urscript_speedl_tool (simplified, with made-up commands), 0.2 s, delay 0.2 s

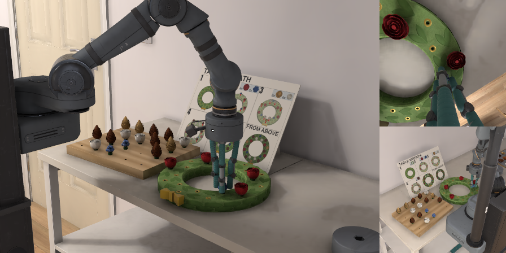R 93 593 1359, 0 100 0, 77 0 -64, 26. Camera 649, 0 30 95, 100 -1 0

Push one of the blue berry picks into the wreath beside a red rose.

speedl(in_tool([0.002, 0.002, -0.002, 0.00, 0.00, 0.00]), a=5)
rq_move(177)
